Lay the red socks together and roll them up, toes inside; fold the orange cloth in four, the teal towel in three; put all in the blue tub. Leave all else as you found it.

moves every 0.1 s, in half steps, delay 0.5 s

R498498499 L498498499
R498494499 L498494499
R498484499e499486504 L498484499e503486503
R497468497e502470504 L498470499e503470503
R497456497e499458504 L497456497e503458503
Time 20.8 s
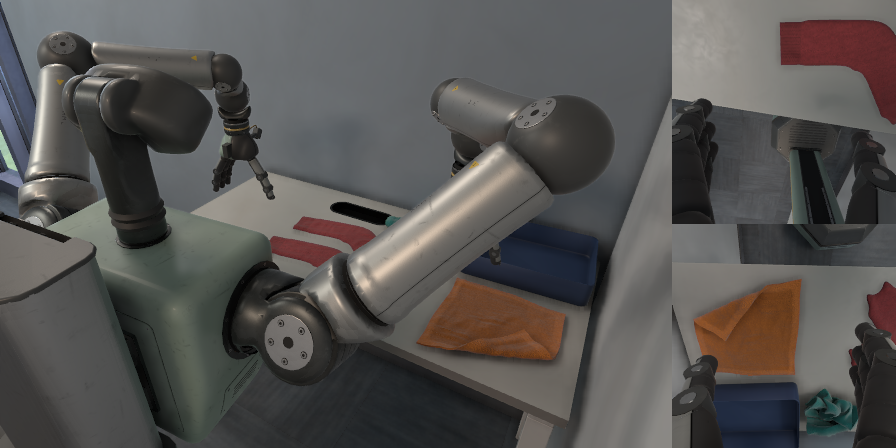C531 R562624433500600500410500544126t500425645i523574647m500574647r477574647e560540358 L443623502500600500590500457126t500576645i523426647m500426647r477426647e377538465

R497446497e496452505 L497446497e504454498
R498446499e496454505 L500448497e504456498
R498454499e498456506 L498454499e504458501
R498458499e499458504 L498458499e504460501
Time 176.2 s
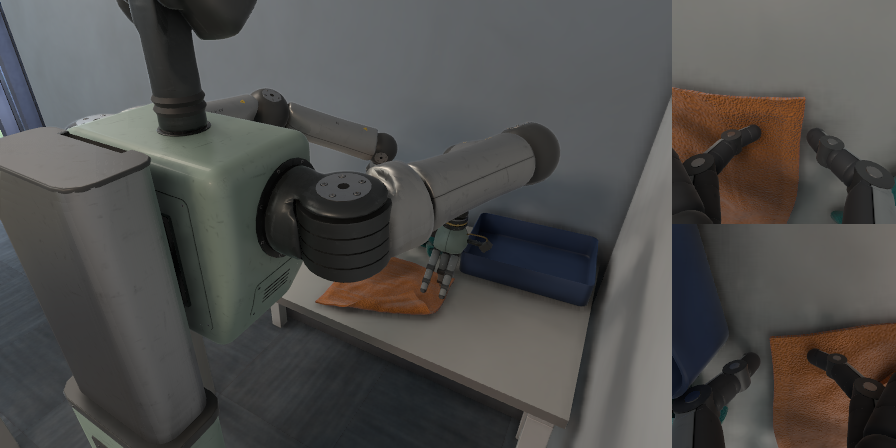C531 R570675478499600497450497413045t500468645i523603629m500530647r477603629e576566415 L527674506498600498550503586044t500531645i523397629m500470647r477397629e462571491

R495500496497500500500t500505500m500495500 L495500496497500500500t500495500m500506500
R495500496t500505500m500495500 L494500495t500495500m500506500
R495500496t500505500m500495500 Lt500495500m500506500
R495498493t500505500m500495500 L494500495t500495500m500506500
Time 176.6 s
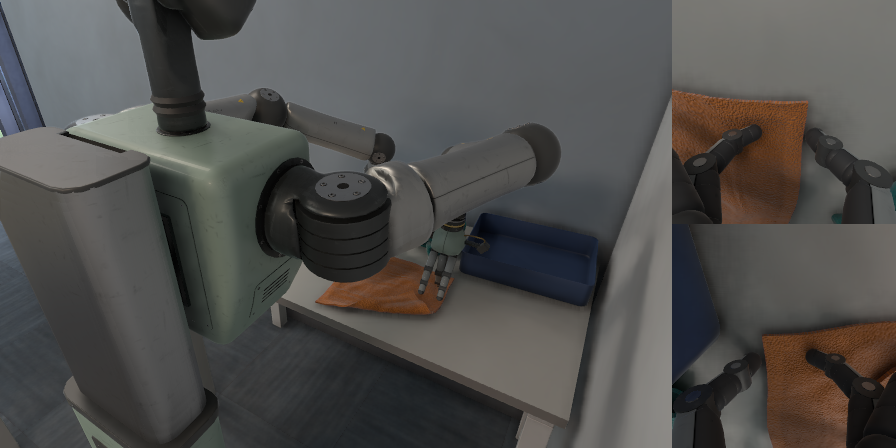C531 R569676478499600497451497413039t500471645i523603629m500527647r477603629e576566415 L526674505498600497550503587038t500528645i523397629m500473647r477397629e461571492

R495498493499500502500t500505500m500495500 L494500495499500502500t500495500m500506500
R495500493t500505500m500496500 L494500495t500495500m500506500
R495500496t500505500m500496500 L494500495t500495500m500506500
R495498496t500505500m500496500 L494500495t500495500m500506500
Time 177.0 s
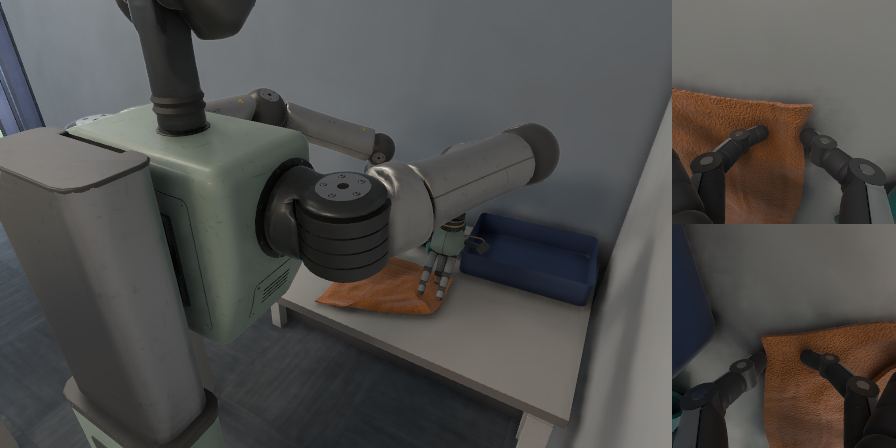C531 R568676477498600496451496413029t500476645i523603629m500522646r477603629e576566415 L525675504498600496550505587027t500523645i523397629m500479647r477397629e461571492

R495498496497500500500t500505500m500496500 L494500495499500502500t500495500m500506500
R495500496t500505500m500496500 Lt500495500m500506500
R495500496t500505500m500496500 L495500496t500495500m500506500
R497500495t500505500m500495500 L495500496498500499500t500494500m500504500
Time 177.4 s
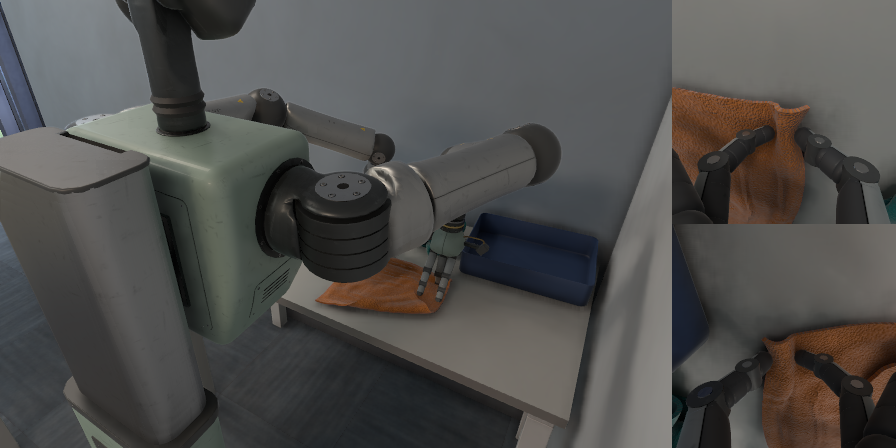C531 R568676476498600495451495413017t500482645i523603629m500517646r477603629e577566415 L524675503497600495550506587014t500517645i523397629m500486647r477397629e460571492

Rt500505500 Lt500494499m500501499
R497500497t500506500m500495500 Lt500495498m500507497
Rt500507500m500494500 Lt500490495i500504503m500517492r500504503
Rt500507499m500497500 Lt500485492i500506505m500526487r500506505
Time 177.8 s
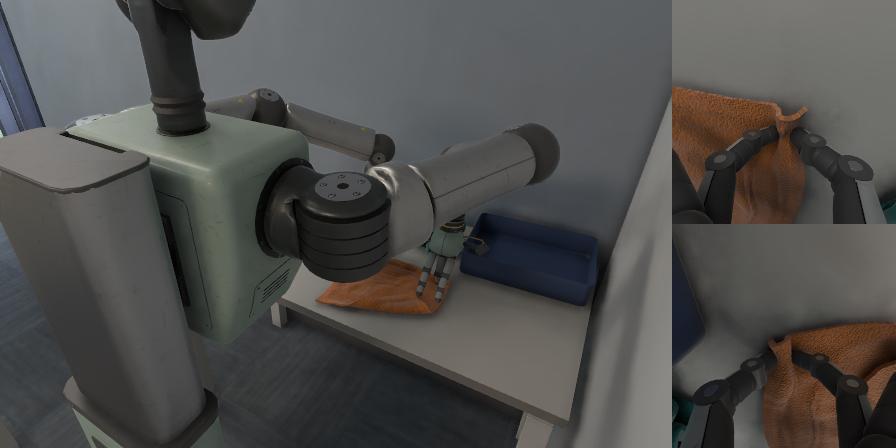C531 R567676475497600494451493413011t500485645i523603629m500514646r477603629e576566415 L524674502496600495550507586007t500514645i523397629m500489648r477397629e461571492

Rt500506498i500499501m500493498 Lt500484492i500506505m500527486r500506505
Rt500512495i500495504m500483493r500496504 Lt500485493i500506505r500506505
Rt500517491i500494505m500475487r500494505 Li500506505r500506505
Rt500518491i500494505m500473486r500494505 Li500507505r500507505
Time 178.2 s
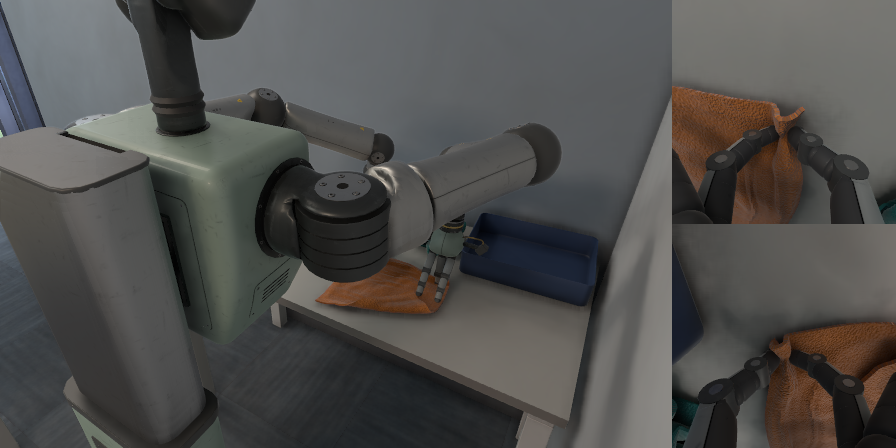C531 R567676475497600494451494413006t500488646i523603629m500512648r477603629e577566415 L524674502496600494550507586003t500511645i523398630m500490647r477398630e460571493

R498498496i500494505r500494505 L494496498i500507504r500507504
R495478491i500494505r500494505 L490478490503500500500i500507504r500507504
R488454483503502500500i500493505r500493505 L486456483504500498500i500507504r500507504e480466515
R480426474505502497500i500493504r500493505 L480428471505502497500i500507504r500507504e470446524
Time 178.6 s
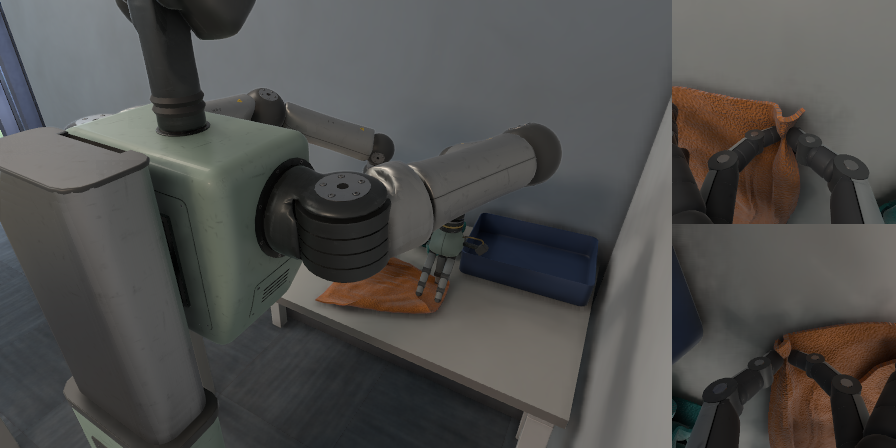C531 R567676475497600494451493413002t500491646i523599632m500510647r477600631e577566415 L524675502496600494550507586001t500510644i523405636m500491647r477405636e460572493

R475410464507502495500i500493504 L474408463505502497500i500507504r500507504e463436524
R473402460505502497500i500493504r500495503 L470400457505502497500i500506503r500506503e467428515
R470408457503502497500i500493504r500497502e509440458 L468408453504500498500e472426506
R467410452i500493504e504430457 L466412447e473418498
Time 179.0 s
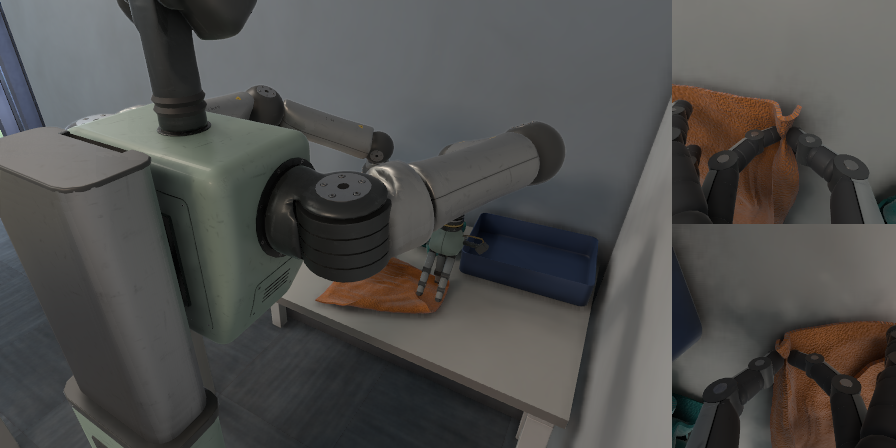C531 R566669472497600495450495413001t500491645i523591638m500510647r477591638e578563412 L522669499497600496550505587001t500510644i523415641m500491647r477415641e457568495

R460418441501500498500r500498501e502440453 L461418440500500500500e474424494
R458422435i500496501r500499500e499440450 L458422437e472434493
R458424432e497440451 L456424433500502500500e473430486
R456424433i500498500r500498501e489436450 L455426432e473434486
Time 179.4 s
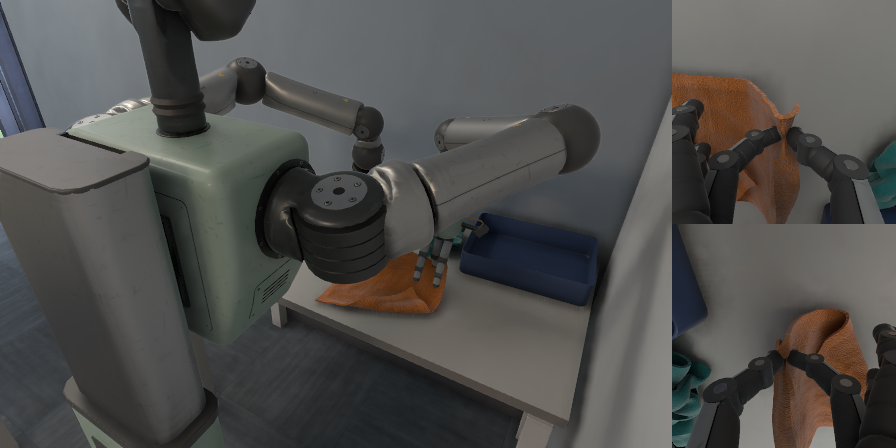C531 R560649464500600500449500414001t500491645i523583643m500510647r477587641e583552400 L517648490499600500551500586001t500510644i523421645m500491647r477421645e449552499

R458430435r500496502e489446450 L457430436i500501500e475448487
R465444448 L464444450r500501500
R475458464 L475458464
R487478481r500497501 L488478483
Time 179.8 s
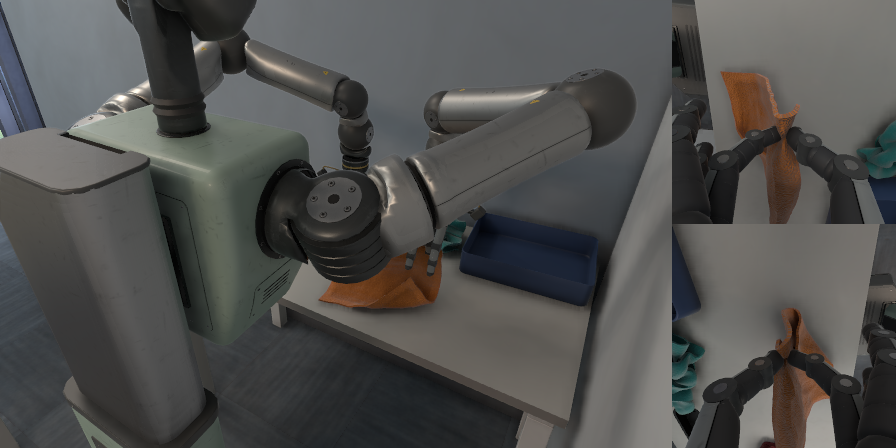C531 R552633450501600501449501414001t500491645i523578645m500510647r477585642e583538389 L509632476500600501551500586001t500510644i523422645m500491647r477422645e443536497

L494494495
Rr500497501 L497500500
Rr500498501
hold
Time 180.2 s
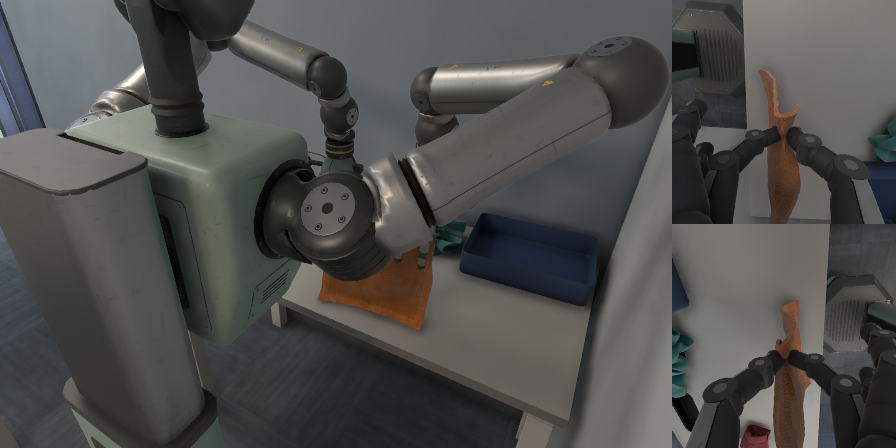C531 R546622440501600501449501414001t500491645i523577645m500510647r477582644e582530379 L502621465500600500551500586001t500510644i523423645m500491647r477423645e438527494

hold
hold
hold
hold
